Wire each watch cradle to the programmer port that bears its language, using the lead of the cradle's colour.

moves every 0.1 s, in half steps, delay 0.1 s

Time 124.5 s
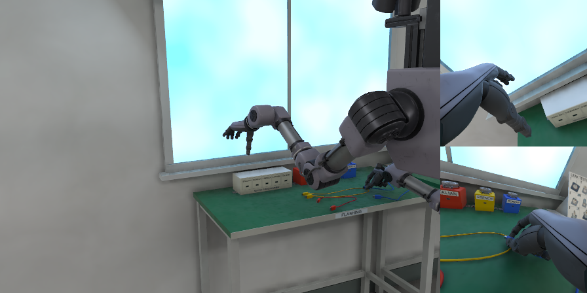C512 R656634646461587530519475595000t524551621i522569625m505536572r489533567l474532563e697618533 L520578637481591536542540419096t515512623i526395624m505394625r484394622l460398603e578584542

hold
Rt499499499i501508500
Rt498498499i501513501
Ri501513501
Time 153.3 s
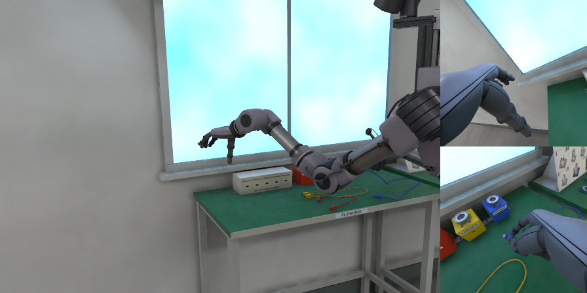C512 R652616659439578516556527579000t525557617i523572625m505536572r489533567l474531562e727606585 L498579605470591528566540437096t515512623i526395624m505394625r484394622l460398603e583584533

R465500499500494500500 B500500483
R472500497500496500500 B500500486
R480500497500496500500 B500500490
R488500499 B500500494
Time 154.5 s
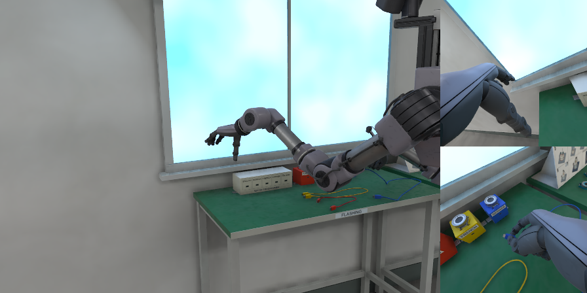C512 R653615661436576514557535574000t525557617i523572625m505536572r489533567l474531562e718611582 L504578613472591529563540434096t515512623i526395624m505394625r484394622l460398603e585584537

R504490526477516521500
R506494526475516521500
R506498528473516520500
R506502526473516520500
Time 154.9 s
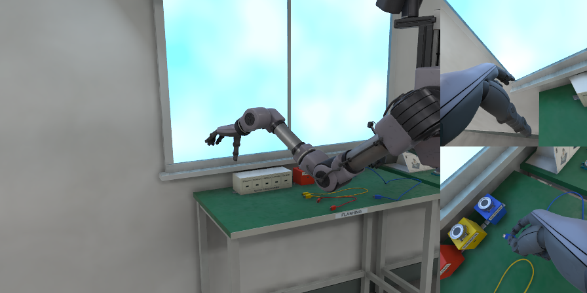C512 R653613666427568509558555560000t525557617i523572625m505536572r489533567l474531562e728602593 L504578613472591529563540434096t515512623i526395624m505394625r484394622l460398603e585584537

R506506526475518521500
R507510524475518521500
R505512524475516521500
R504516526475516521500
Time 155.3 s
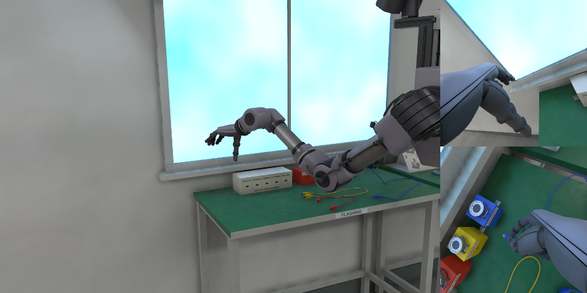C512 R654614671418557507555573540000t525557617i523572625m505536572r489533567l474531562e736592601 L504579613472591529563540434096t515512623i526395624m505394625r484394622l460398603e585584537

R504520526475518521500
R504522526475518521500
R505526524475516521500
R505528522477516519500
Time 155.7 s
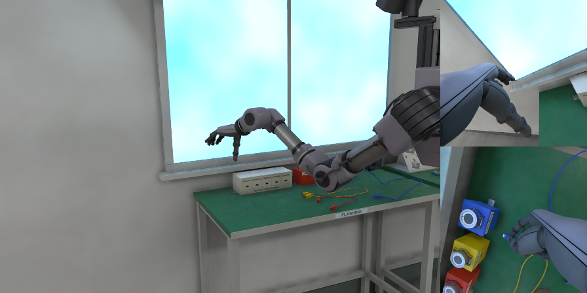C512 R654618677411546508546587519000t525557617i523572625m505536572r489533567l474531562e739587605 L504578613472591529563540434096t515512623i526395624m505394625r484394622l460398603e585584537

R504526519480514516500
R503520513485510513500
R502514509492506508500
R501508504497502503500
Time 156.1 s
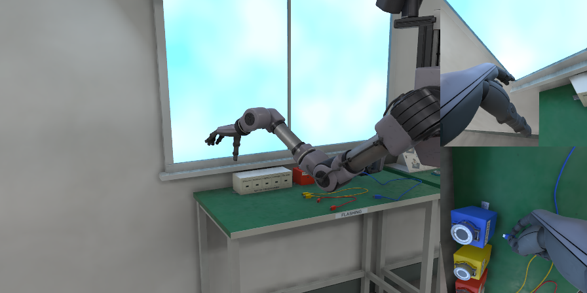C512 R655623680408537511537593504000t525557617i523572625m505536572r489533567l474531562e738586606 L504578613472591529563540434096t515512623i526395624m505394625r484394622l460398603e585584537

hold
hold
hold
hold
R499500506499500496500
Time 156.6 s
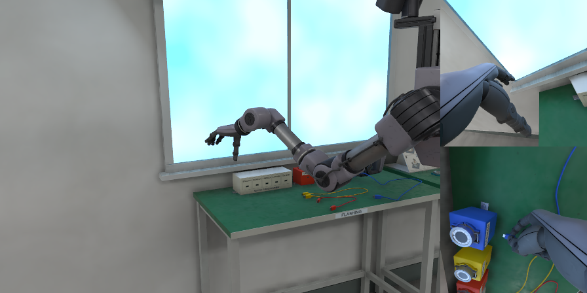C512 R655623681407536511537593503000t525557617i523572625m505536572r489533567l474531562e738587606 L504578613472591529563540434096t515512623i526395624m505394625r484394622l460398603e585584538

R495500513498502491500
R490500524499502485500
R487502530500502484500
R488502526499502487500
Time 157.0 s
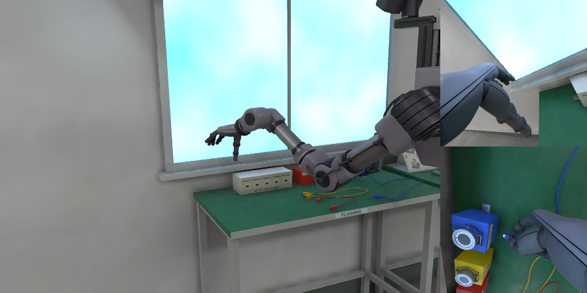C512 R654624683410541511542591502000t525557617i523572625m505536572r489533567l474531562e732590608 L504579613472591529563540434096t515512623i526395624m505394625r484394622l460398603e585584538

R489500520500502492500
R495500513
R498500508
R497504503
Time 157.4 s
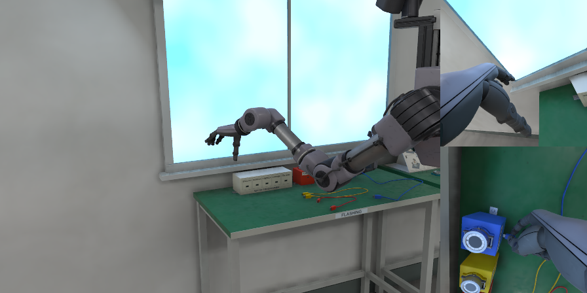C512 R652624688413547512548588501000t525557617i523572625m505536572r489533567l474531562e722592610 L504578613472591529563541434096t515512623i526395624m505394625r484394622l460398603e585584537

R496504501
R500498500
R503492503
R502496502
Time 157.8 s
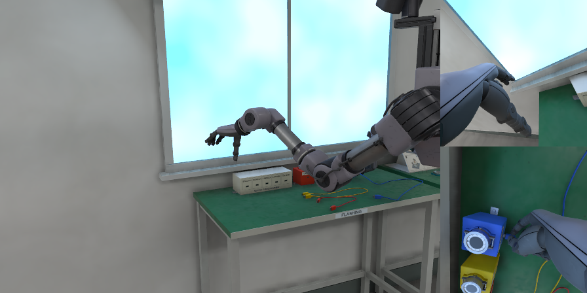C512 R652624688413547512548588501000t524557617i523572625m505536572r489533567l474531562e721593610 L504578613472591529563540434096t515512623i526395624m505394625r484394622l460398603e585584537

R497502503
R495504505
R494500509
R495498511
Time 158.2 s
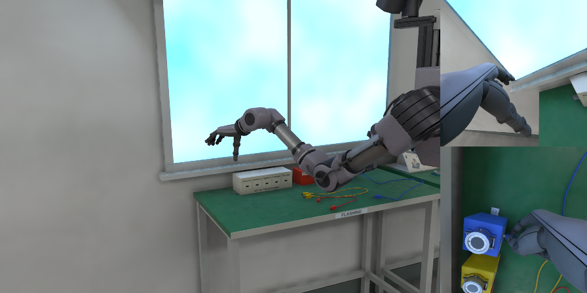C512 R652624689413547512548588501000t524557617i523572625m505536572r489533567l474531562e721593610 L504579613472591529563540434096t515512623i526395624m505394625r484394622l460398603e585584537

R495496513500500500500
hold
hold
R497498505
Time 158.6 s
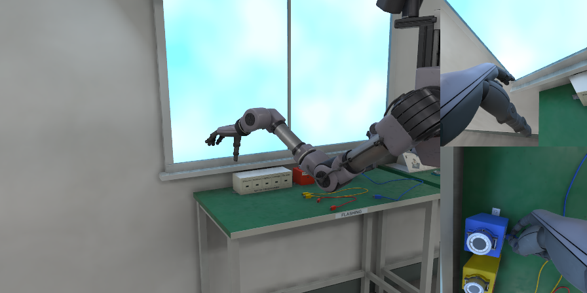C512 R652624690413548512548588500000t523557617i523573625m505536572r489533567l474531562e719592611 L504579613472591529563540434096t515512623i526395624m505394625r484394622l460398603e585584537

hold
hold
R497498505
hold
hold
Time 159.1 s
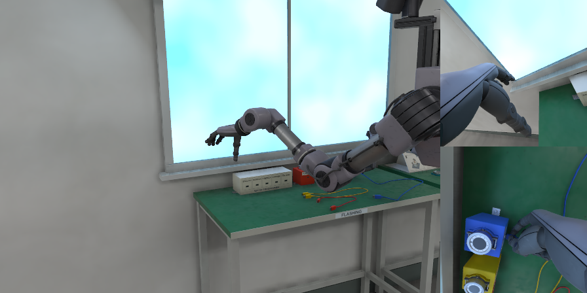C512 R652624690413548512548588500000t523557617i523573625m505536572r489533567l474531562e719592611 L504579613472591529563540434096t515512623i526395624m505394625r484394622l460398603e585584537

R500500502
R500500500
R500500500
hold
hold
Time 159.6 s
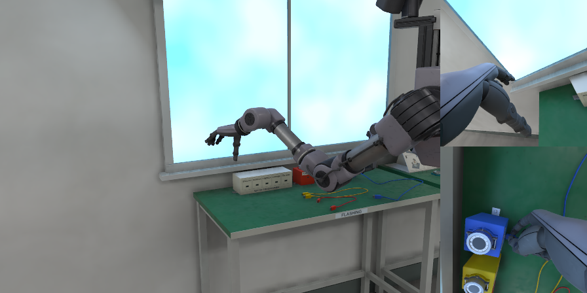C512 R652624689413547512548588501000t524557617i523573625m505536572r489533567l474531562e720593611 L504579613472591529563540434096t515512623i526395624m505394625r484394622l460398603e585584537

Rt502500500i501506500
Ri501510500
Ri501512499
Rt502500500
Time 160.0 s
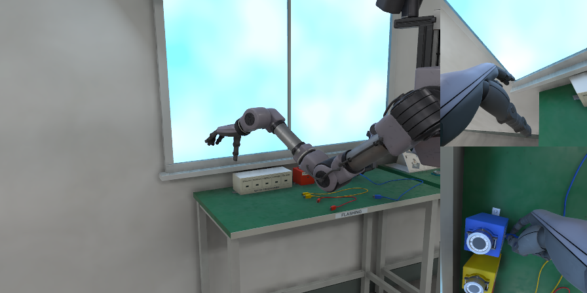C512 R652624690413547512548588501000t525557617i523580625m505536572r489533567l474531562e720593611 L504578613472591529563540434096t515512623i526395624m505394625r484394622l460398603e585584537

Rt499500500i500498500
Rt499500500i499493501
Ri499493501
hold
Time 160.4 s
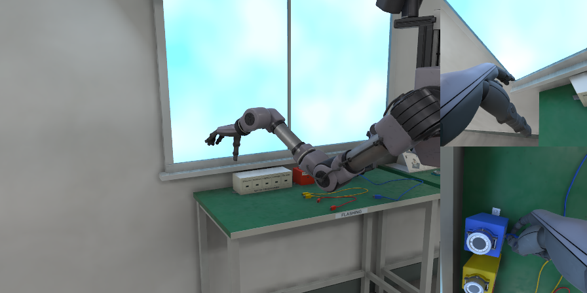C512 R652624690413547512548588501000t525557617i523580625m505536572r489533567l474531562e720593611 L504578613472591529563540434096t515512623i526395624m505394625r484394622l460398603e585584537

Ri500498500
Ri500497500
Rt499500500i500496499
Ri500496499
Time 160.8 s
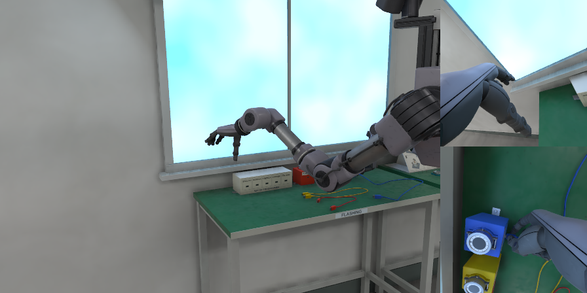C512 R652624690413547512548588501000t525557617i523577626m505536572r489533567l474531562e720593611 L504578613472591529563540434096t515512623i526395624m505394625r484394622l460398603e585584537

Rt499501500i500496499
Ri500498500
Rt499500500i500504500
Ri501509500
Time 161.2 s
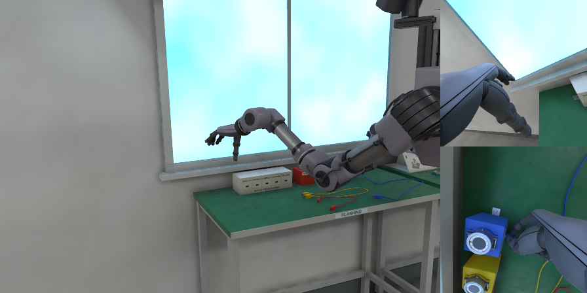C512 R652624690413547512548588501000t524556617i523576625m505536572r489533567l474531562e720593611 L504578613472591529563540434096t515512623i526395624m505394625r484394622l460398603e585584537

Ri501512499
Rt501500500i501505500
Ri500499500
Ri500495501
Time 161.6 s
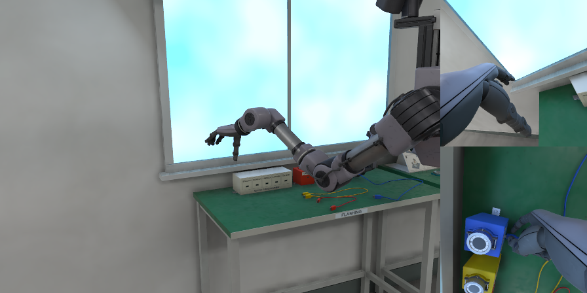C512 R652624690413547512548588501000t524556617i524586625m505536572r489533567l474531562e720593611 L504578613472591529563540434096t515512623i526395624m505394625r484394622l460398603e585584537

hold
hold
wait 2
Rt500501499i499488500
Ri499491501
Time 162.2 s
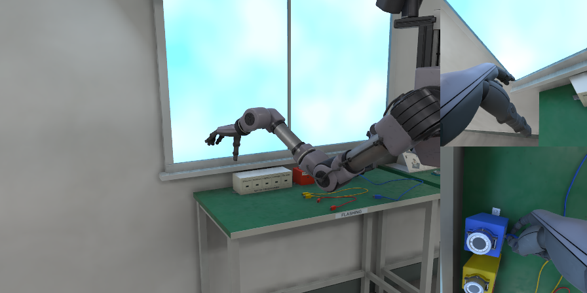C512 R652624690413547512548588501000t524556617i524582626m505536572r489533567l474531562e720593611 L504578613472591529563540434096t515512623i526395624m505394625r484394622l460398603e585584537

Ri498483497
Ri498483496
Rt501504498
Rt501507496
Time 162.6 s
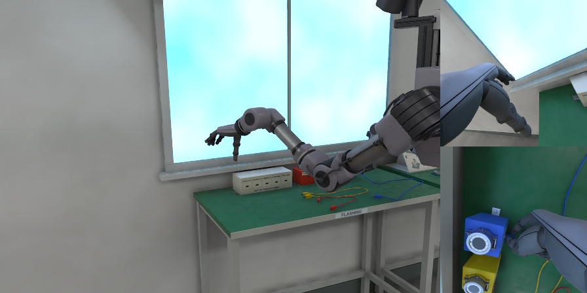C512 R652624689413547512548588501000t524554618i523571625m505536572r489533567l474531562e720593610 L504579613472591529563540434096t515512623i526395624m505394625r484394622l460398603e585584537

Rt501511493
Rt501513492
Rt501514492
hold
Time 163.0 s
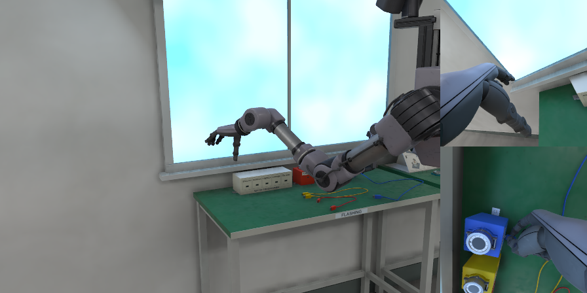C512 R652624689413547512548588501000t525555617i523571625m505536572r489533567l474531562e720593610 L504579613472591529563540434096t515512623i526395624m505394625r484394622l460398603e585584537

hold
hold
Rm500502509
Rm500503511
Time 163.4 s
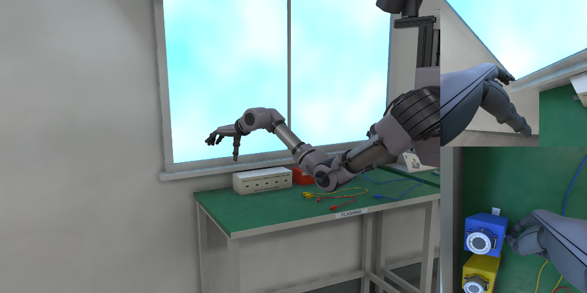C512 R652624689413547512548588501000t525557617i523572626m505536572r489533567l474531562e720593610 L504579613472591529563540434096t515512623i526395624m505394625r484394622l460398603e585584537

Rm500503510
Rm500501507
Rm500499505
Rm500499505
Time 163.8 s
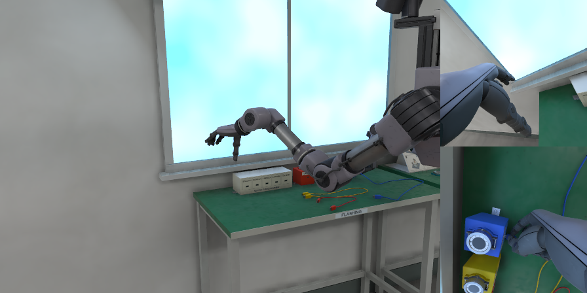C512 R652624689413547512548588501000t525557617i523572626m505539584r489533567l474531562e720593610 L504579613472591529563540434096t515512623i526395624m505394625r484394622l460398603e585584537

Rm500499505
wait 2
Rt504511493m500500506
Rt506511493
Rt506511493m500500506
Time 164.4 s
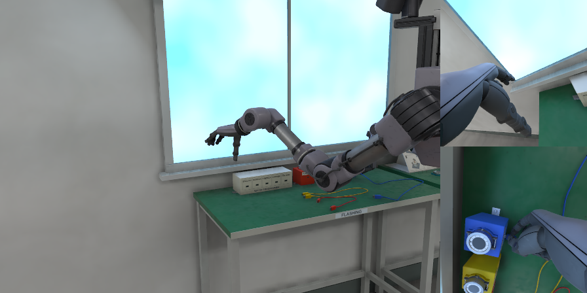C512 R652624689413547512548588501000t525557617i523572626m505537593r489533567l474531562e720593610 L504579613472591529563540434096t515512623i526395624m505394625r484394622l460398603e585584537

Rt505511493m500501505
Rt502511494m500501505
Rt498510494m500501505
hold
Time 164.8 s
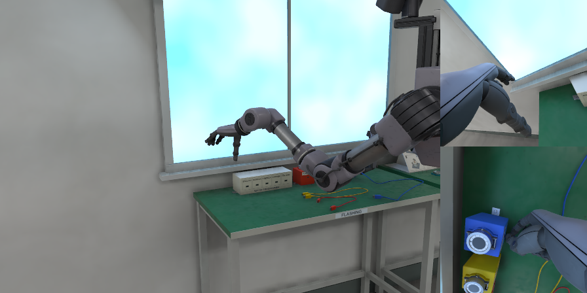C512 R652624689413547512548588501000t530557616i523572626m505538601r489533567l474531562e720592610 L504579613472591529563540434096t515512623i526395624m505394625r484394622l460398603e585584537

hold
hold
hold
R500500500m500502505
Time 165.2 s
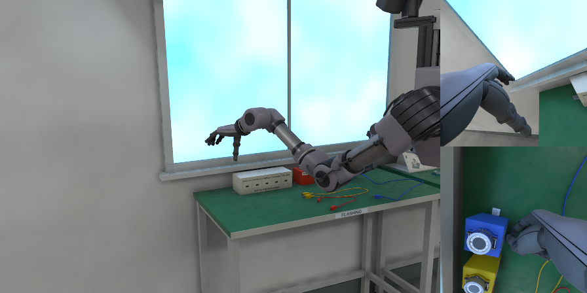C512 R652624690413547512548588501000t528558616i523572626m505538604r489533567l474531562e720592611 L504579613472591529563540434096t515512623i526395624m505394625r484394622l460398603e585584538

Rt498510494
Rt497510494m500502505
Rt496510494m500502504
Rt496510494m500501503
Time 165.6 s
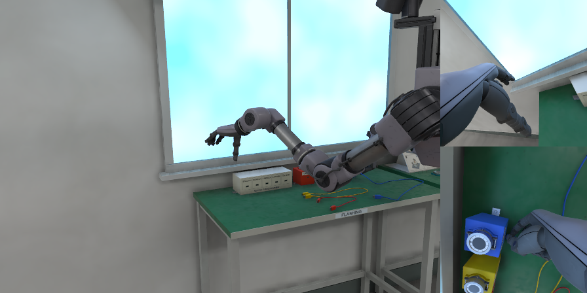C512 R652624689413547512548588501000t527558616i523573626m505540609r489533567l474531562e720592611 L504579613472591529563540434096t515512623i526395624m505394625r484394622l460398603e585584537

hold
hold
hold
hold
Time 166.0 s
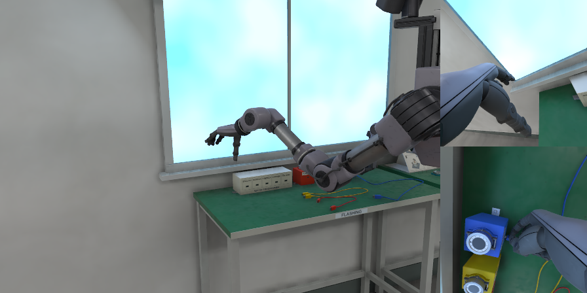C512 R652624689413547512548588501000t522559616i523572626m505541612r489533567l474531562e720592611 L504578613472591529563540434096t515512623i526395624m505394625r484394622l460398603e585584537

R501500496
R502500492
R506498485501498496500
R506496481502496492500
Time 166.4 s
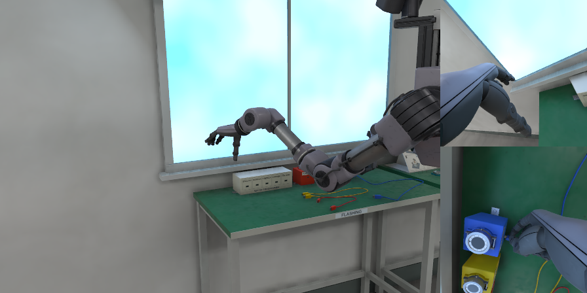C512 R652624689413547512548588501000t522559616i523572626m505541612r489533567l474531562e721592610 L504578613472591529563540434096t515512623i526395624m505394625r484394622l460398603e585584537

R503488480505496487500
R498486483509494479500
R495486487513490472500t505506496
R492486490513488468500
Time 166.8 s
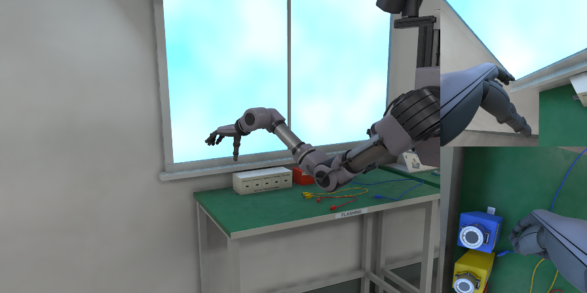C512 R653622685417555511556583506000t522561614i522567625m505541612r489533567l474531562e721594609 L504579613472591529563540434096t515512623i526395624m505394625r484394622l460398603e585584537

R490488490514488466500t505506496
R490494490514488466500
R490498490514488464500
R490500490514488464500
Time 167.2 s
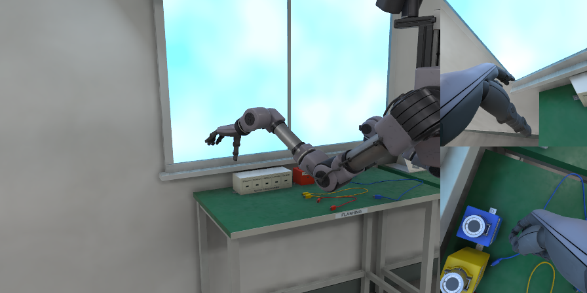C512 R652621683431571511572567519000t525561615i522567625m505541612r489533567l474531562e707599606 L504578613472591529563540434096t515512623i526395624m505394625r484394622l460398603e585584538

R488500489514488464500
R490502490514488464500
R490504490514488464500
R491508488514488464500
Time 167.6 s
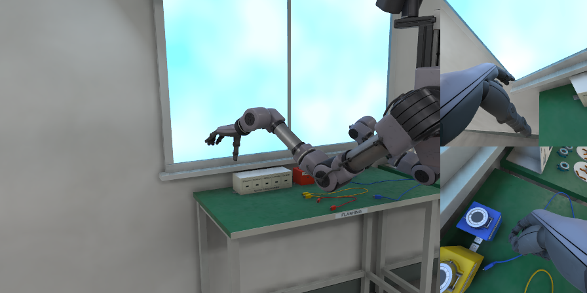C512 R651621681450585514584544531000t525561615i522567625m505541612r489533567l474531562e692603601 L504578613472591529563540434096t515512623i526395624m505394625r484394622l460398603e585584538

R491510488514488464500
R490510490514488464500
R490510490514488464500
R490514490516488465500
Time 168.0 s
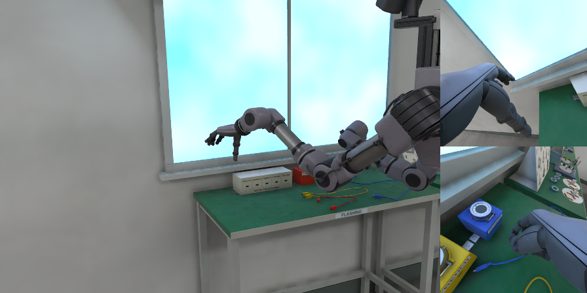C512 R650623678471594519589519542000t526561615i522567625m505541612r489533567l474531562e680606594 L504579613472591529563540434096t515512623i526395624m505394625r484394622l460398603e585584538

R491516488516488467500
R491518488514488466500
R492520488514488466500
R492520490516488467500
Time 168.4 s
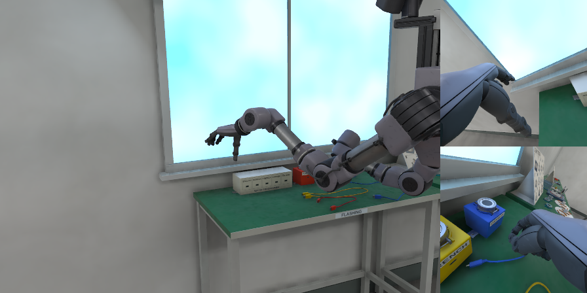C512 R649626676493596527586492551000t526561615i522567625m505541612r489533567l474531562e673608586 L504579613472591529563540434096t515512623i526395624m505394625r484394622l460398603e585584538

R492522488516488467500
R491524488514488466500
R492522488513488468500
R494520490513490472500
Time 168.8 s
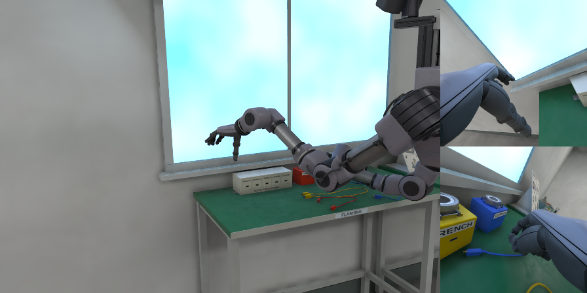C512 R648630674513592537576466556000t526561615i522567625m505541612r489533567l474531562e671610578 L504579613472591529563540434096t515512623i526395624m505394625r484394622l460398603e585584538

R495516493509492479500
R497510497507494487500
R498504500
hold
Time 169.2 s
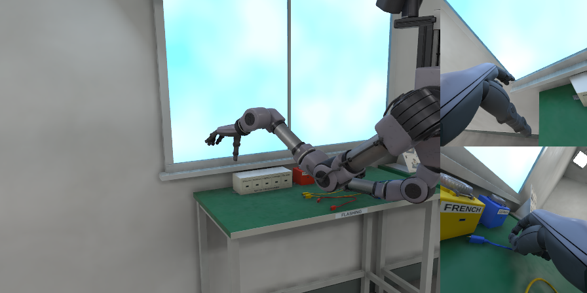C512 R647633673525586545566451557000t526561615i522567625m505541612r489533567l474531562e671611575 L504578613472591529563540434096t515512623i526395624m505394625r484394622l460398603e585584538

hold
hold
R496498501502494502500
R487496501503488507500
R477494501501480513500
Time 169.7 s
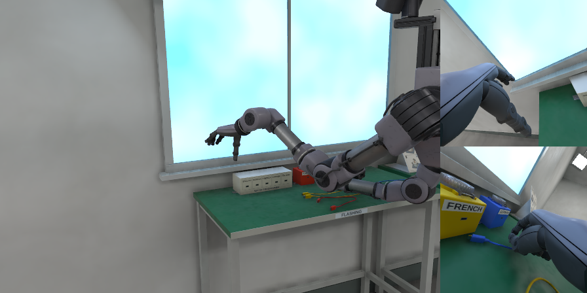C512 R647633673524585546565451558000t526561615i522567625m505541612r489533567l474531562e671612574 L504578613472591529563540434096t515512623i526395624m505394625r484394622l460398603e585584537

R469490503503474515500
R466488505504470517500
R466488505504470517500
R473490502505476515500
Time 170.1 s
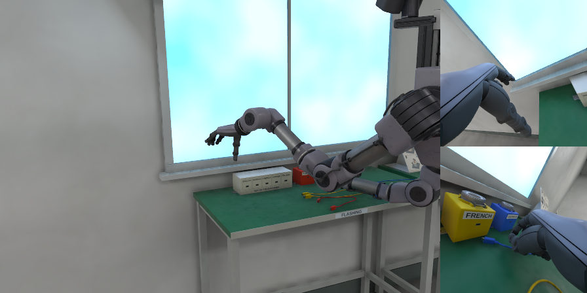C512 R640632674507586550559456568000t526561615i522567625m505541612r489533567l474531562e673613570 L504578613472591529563540434096t515512623i526395624m505394625r484394622l460398603e585584537

R481494502504482509500
R489496502
R498498502500496502500
hold
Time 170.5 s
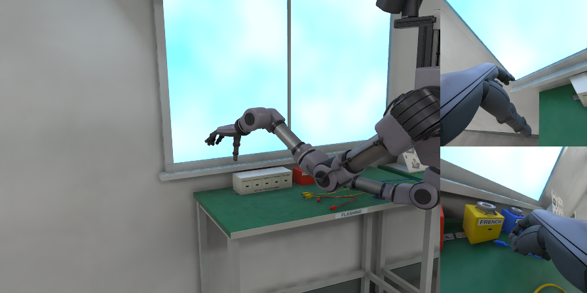C512 R636630675494585552552458574000t526561615i522567625m505541612r489533567l474531562e676614568 L504578613472591529563540434096t515512623i526395624m505394625r484394622l460398603e585584537

hold
hold
hold
R500502500
hold
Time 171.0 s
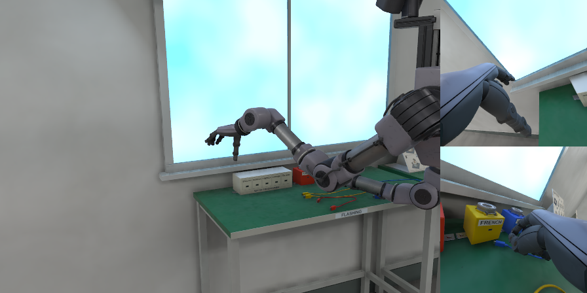C512 R636630675493585552552459575000t526561615i522567625m505541612r489533567l474531562e676614568 L504578613472591529563540434096t515512623i526395624m505394625r484394622l460398603e585584537

hold
R502500500
hold
hold
Rt499496502i501514501m500514509
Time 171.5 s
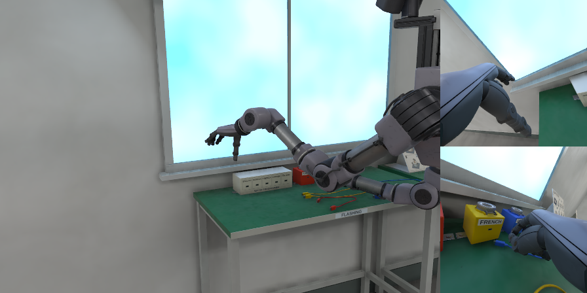C512 R636630675493585552552459575000t526561615i522567625m505541612r489533567l474531562e676614568 L504578613472591529563540434096t515512623i526395624m505394625r484394622l460398603e585584537

Ri502516501
Ri502515501m500515509
Ri501511500m500516507
Rm500516506
